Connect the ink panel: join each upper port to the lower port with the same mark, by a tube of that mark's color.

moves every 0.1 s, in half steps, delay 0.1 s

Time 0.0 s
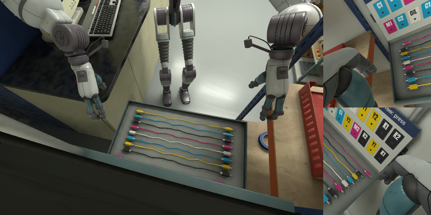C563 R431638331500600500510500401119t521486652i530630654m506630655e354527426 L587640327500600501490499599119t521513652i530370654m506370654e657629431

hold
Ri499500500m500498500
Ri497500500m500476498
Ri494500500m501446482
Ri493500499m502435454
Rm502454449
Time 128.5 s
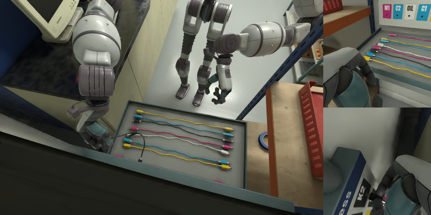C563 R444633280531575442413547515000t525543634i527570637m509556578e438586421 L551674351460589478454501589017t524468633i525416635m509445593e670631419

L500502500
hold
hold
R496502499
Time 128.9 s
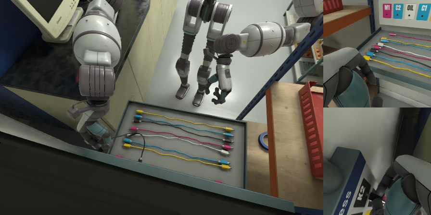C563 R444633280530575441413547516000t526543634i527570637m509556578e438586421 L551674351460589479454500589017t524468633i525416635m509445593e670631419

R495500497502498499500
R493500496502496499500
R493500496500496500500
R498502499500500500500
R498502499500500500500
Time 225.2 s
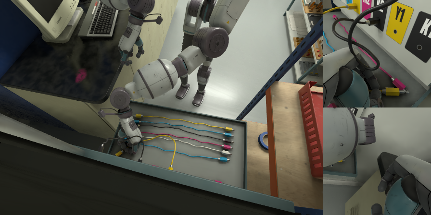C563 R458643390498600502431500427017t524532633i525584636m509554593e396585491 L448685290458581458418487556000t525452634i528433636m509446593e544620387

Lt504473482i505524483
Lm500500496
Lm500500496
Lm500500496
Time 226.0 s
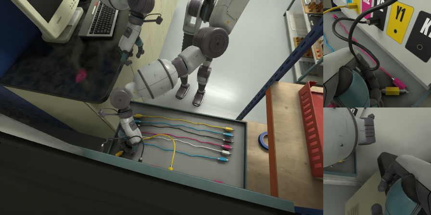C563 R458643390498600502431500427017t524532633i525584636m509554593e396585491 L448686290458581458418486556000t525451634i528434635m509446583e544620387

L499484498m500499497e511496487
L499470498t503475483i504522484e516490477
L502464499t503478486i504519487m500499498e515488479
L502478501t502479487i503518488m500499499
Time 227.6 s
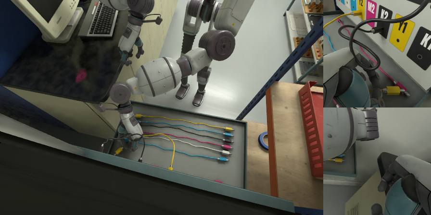C563 R458643390498600502431500427017t524532633i525584636m509554593e396585491 L451679295457580459418484555000t527451634i531434635m509444578e551621384

L557496592506494515500t500481488i500516489e592568526
L560496598508494514500t501479486i501519487e593562530
L561496599508494514500t502476484i503521485e587558538
L560492596508494514500t504474482i505523483e580552542
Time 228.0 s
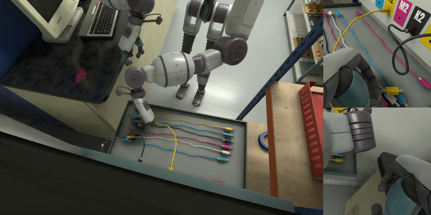C563 R458643390498600502432500427017t524532633i525584636m509554593e396585491 L462678314451577460418474551000t525451634i528434635m509444578e569635389

L556480582508492514500t504473481i505524482e571542539
L549460563509492516500e556530528
L537430537509492516500e537516515
L531410514511492516500e521504500
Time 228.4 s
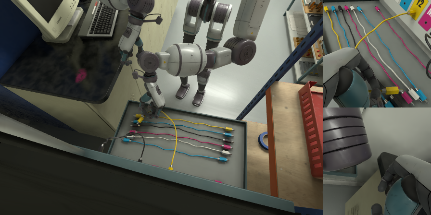C563 R458643390498600502432500427017t524532633i525584636m509554593e396585491 L473671330444573461419462545000t525451634i528434635m509444578e584644397

L525394499511492518500e508494492
L521390494509492518500e501492487
L521388494509490518500e492490486
L523390492509490518500e487490485
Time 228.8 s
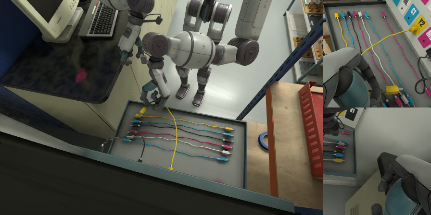C563 R458643390498600502431500427017t524532633i525584636m509554593e396585491 L478649330437568462423449537000t525451634i528434635m509444578e587644396

L517400481510490520500e483488484
L513418465510490522500e479488485
L504452441513490523500e480490489
L496484416513488525500e481490491
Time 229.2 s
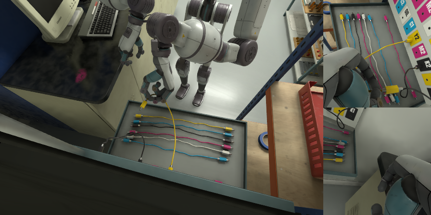C563 R458643390498600502432500427017t524532633i525584636m509554593e396585491 L481630325430561462429435527000t525451634i528434635m509444578e584642393

L488506397514488527500e481488491
L486516390512488528500e478488489
L487520394511488526500e478486487
L488522404508488523500e477484486
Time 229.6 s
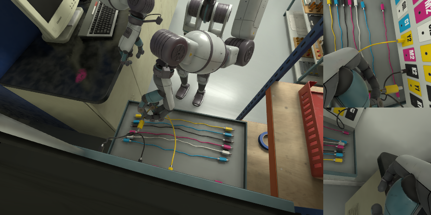C563 R458643390498600502431500427017t524532633i525584636m509554593e396585491 L478631304422550462441420515000t525451634i528434635m509444578e579639391

L486516421504492515500e481482484
L487514439503494510500e484484486
L491510459502496506500
L495508474501498504500
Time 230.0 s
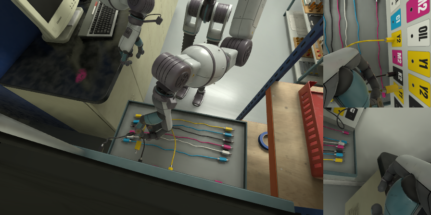C563 R458643390498600502431500427017t524532633i525584636m509554593e396585491 L476633289420544460449414508000t525451634i528434635m509444578e575635388

Lt504474483i505523484
Lt503478486i504520487m500500499
L500500500t502481488i503517489m500499497
Lt502485491i503514492
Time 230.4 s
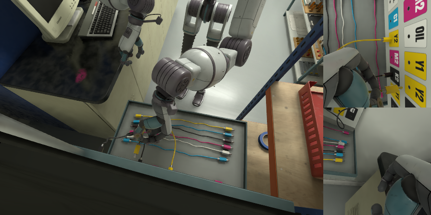C563 R458643390498600502432500427017t524532633i525584636m509554593e396585491 L475634287419543460450414508000t525451635i528434636m509443578e574634387

Lt501486492i502513493m500501500
L499500496
L499496490m500501502
L498494484
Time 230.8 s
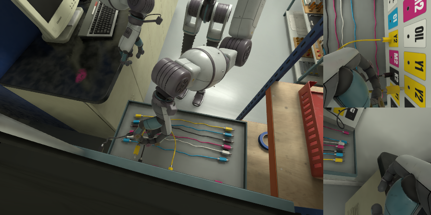C563 R458643390498600502431500427017t524532633i525584636m509554593e396585491 L475634286419543459450414508000t527451635i531434636m509444577e574634387

L497494482t499485491
L496500487
L497502490
L496502495
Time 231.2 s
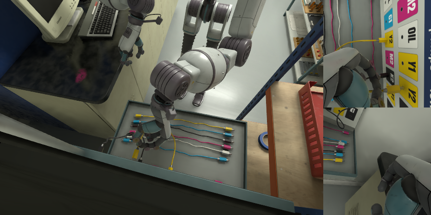C563 R458643390498600502431500427017t524532633i525584636m509554593e396585491 L474634283419543460450414508000t527451635i531435636m509444578e573632385

L496502495
L496506495m500500501
L496508495i499513492
L496504493t500482489i500515490
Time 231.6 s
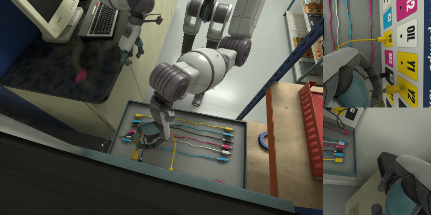C563 R458643390498600502431500427017t524532633i525584636m509554593e396585491 L474634282419543459450414508000t527451635i531434636m509444578e572632384

L496502493t501479487i501518488
L498500494t503477485i504521486
Lt504474483i505523484
L501498496t505472480i506525481
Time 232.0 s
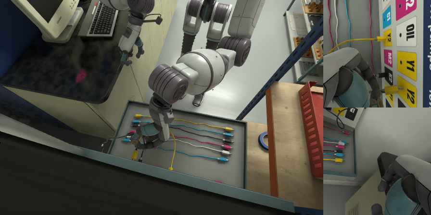C563 R458643390498600502431500427017t524532633i525584636m509554593e396585491 L473635282419543459450414508000t525451635i528434636m509444579e572631384

hold
hold
L500500500
L502500506
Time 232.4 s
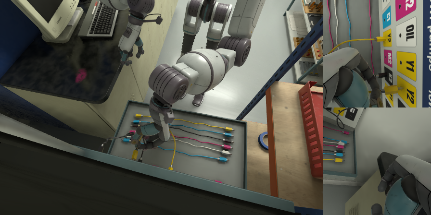C563 R458643390498600502431500427017t524532633i525584636m509554593e396585491 L473635281419543459450414508000t525451635i528434636m509444579e572631384

L504500515
L506498523
L505498519t504475483i505522484m500500499
L501498504t503479486i504519487m500499497
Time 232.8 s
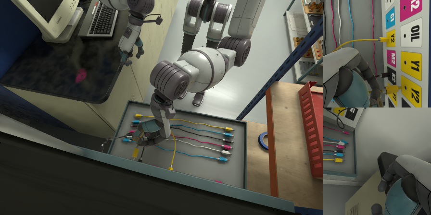C563 R458643390498600502432500427017t524532633i525584636m509554593e396585491 L474634285419543459450414508000t525451635i528434636m509444579e572633386

Lt502483489i503515490
Lt502485491i503513492m500500499
Lt501485491m500501501
Lm500501502
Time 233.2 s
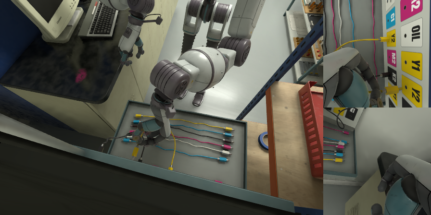C563 R458643390498600502431500427017t524532633i525584636m509554593e396585491 L474634285419543459450414508000t525451635i527434636m509443576e573633386

hold
hold
hold
L500498500
hold
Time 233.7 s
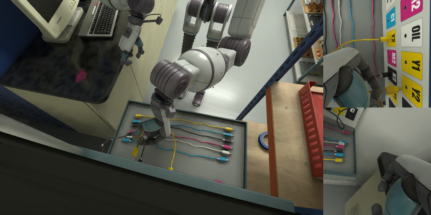C563 R458643390498600502431500427017t524532633i525584636m509554593e396585491 L474634285419543459450414508000t525451635i527434636m509444578e573633386

hold
hold
L499502496498494501500e502500499
L496502493496490501500
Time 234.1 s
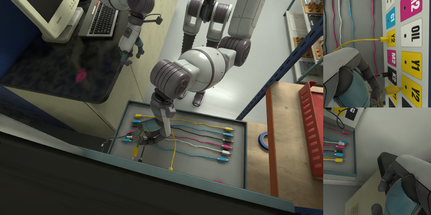C563 R458643390498600502431500427017t524532633i525584636m509554593e396585491 L474634285419543459450414508000t525451635i528434636m509444578e572633386

L496502493
L496502493498498501500
L498502492
L498502494
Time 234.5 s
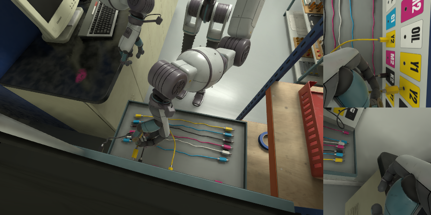C563 R458643390498600502431500427017t524532633i525584636m509554593e396585491 L474634283421542455450414507000t525451635i528434636m509444578e572633386

L499500496
L497500497
L496500495
L498500494
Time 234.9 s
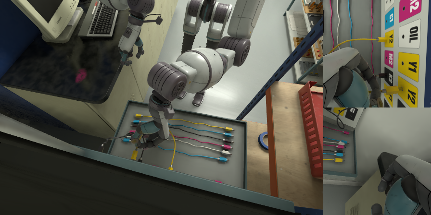C563 R458643390498600502431500427017t524532633i525584636m509554593e396585491 L473635282421542455450413507000t525451635i528434636m509444578e572633386

hold
hold
L500500500
hold
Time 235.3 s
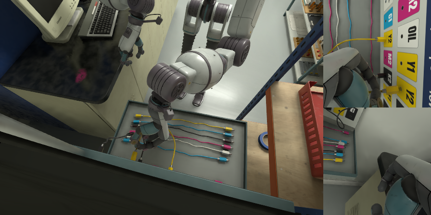C563 R458643390498600502431500427017t524532633i525584636m509554593e396585491 L473635281421542455450413507000t525451635i528434636m509444578e571632385

hold
L498500494
L497500488
L496500487
L496500487
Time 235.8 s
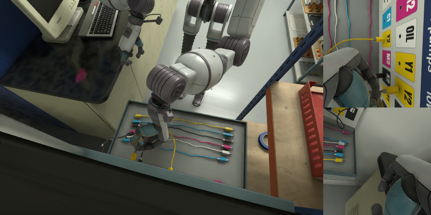C563 R458643390498600502431500427017t524532633i525584636m509554593e396585491 L473635280421541455450413507000t525451635i528434636m509444578e571632385

L496502487
L496500485t502484490i503514491
L496502485t503481488i504517489
L495502483t503479486i504519487
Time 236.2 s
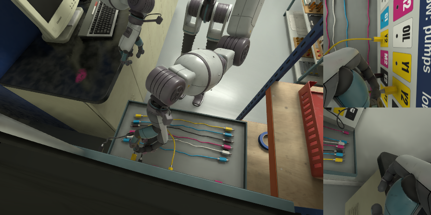C563 R458643390498600502431500427017t524532633i525584636m509554593e396585491 L472635278421542455450413507000t525451635i528434636m509444578e570630384

L495502481t504476485i505521486
L494502479t504474483i505523484
Lt505472481i506525482
hold
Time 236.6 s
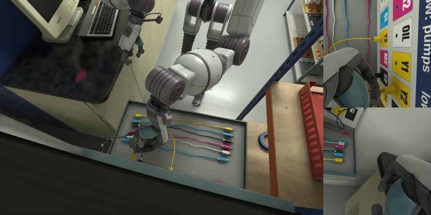C563 R458642391498600501431499427017t524532633i525584636m509554593e396585491 L472634278421541455450413507000t524451634i528434636m509444578e569630384

hold
L496504476
L495504474
L494504472
L492502471
hold
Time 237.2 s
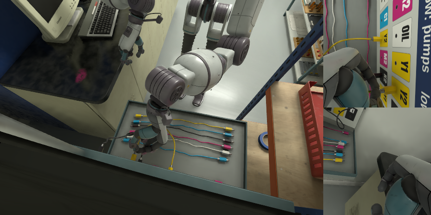C563 R458642391497600501431499427017t524532633i525584636m509554593e396585491 L472635278421541455450413507000t524451634i528434636m509444578e569630384

L493504469
hold
L493504467
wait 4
L493502469
L495504474
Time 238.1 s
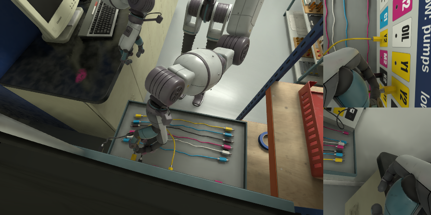C563 R458642391497600501431499427017t524532633i525584636m509554593e396585491 L472635278421541455450413507000t524451634i528434635m509444578e569630384

L495504481
L496504487
L498504492
L499504496
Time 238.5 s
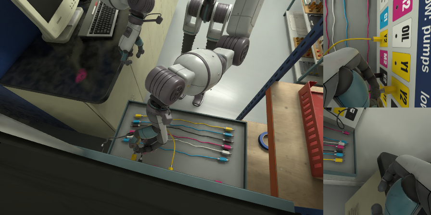C563 R458642390498600502432499427017t524532633i525584636m509554593e396585491 L472634278421541454451413508000t525451634i528434635m509444578e569630384

L500504500
L501504504i506525482
L501504504
hold
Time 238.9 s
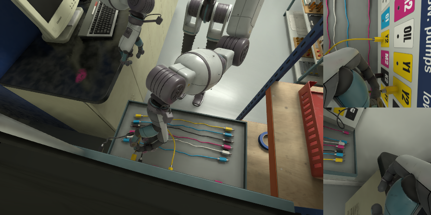C563 R458643390498600502432500427017t524532633i525584636m509554593e396585491 L473634279421541455451413508000t525451635i528434636m509444578e570631385

hold
hold
L499504502
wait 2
Lt504474482i505522483m500500501
L498502501t502489491i502508492m500501506
L498502499t500508498i499490498m500501511
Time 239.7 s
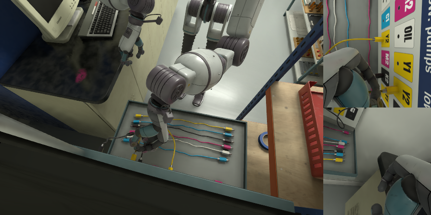C563 R458643390498600502432500427017t524532633i525584636m509554593e396585491 L473635279421541455451413507000t525451635i528434636m509444579e570631385

Lt500516499i498482499m500501513
Lt499519501i497480501
Lt499514501i498490501m500500503
R500498500 Lt500504500i500498501m500500501
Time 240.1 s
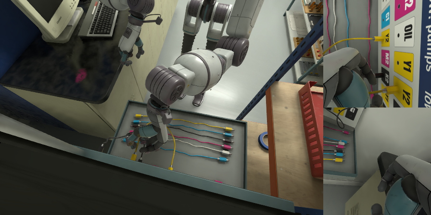C563 R458643390498600502431500427017t524532633i525584636m509554593e396585491 L472635279421542455450413507017t524468633i525416635m509446592e569631385

Lt500499500
hold
L502500499
L505498503t500499500
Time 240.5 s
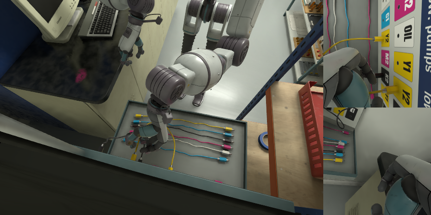C563 R458643390498600502431500427017t524532633i525584636m509554593e396585491 L472635279421542455450413507018t524469633i526416635m509446593e570631385

L510492508
L516486512
L526478520
L538472531499502496500
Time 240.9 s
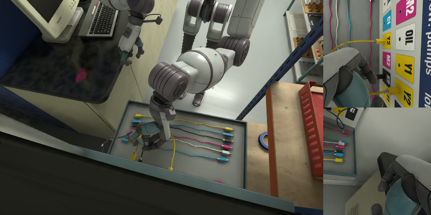C563 R458643390498600502431500427017t524532633i525584636m509554593e396585491 L475633281421541455450413507017t524468633i526416635m509446593e571632385

L547472549495508491500e546520508
L553476564492514486500e561524510
L554486576488520480500e570526512
L553492585487524477500e572522513
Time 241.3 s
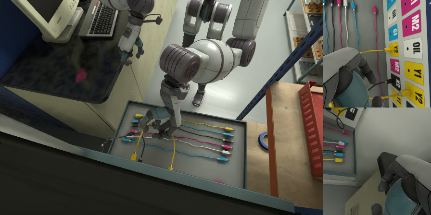C563 R458643390498600502432500427017t524532633i525584636m509554593e396585491 L485628292421545458445418514017t524468633i526416635m509446593e579636387

L551494588487526475500e574518513
L549494588487526475500e573514509
L548498591486526473500e574510506
L550498590486526473500e574506506
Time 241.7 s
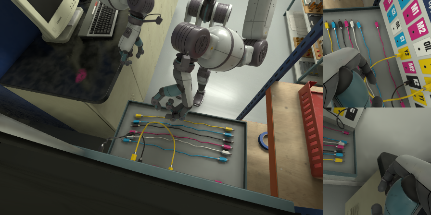C563 R458643390498600502432500427017t524532633i525584636m509554593e396585491 L495626311424556466435431533017t524468633i526416635m509446593e594640390

L552500583487526475500e576502506
L556516576487524475500e584500510
L560538566487524475500e594500516
L564550553487524477500e603496521
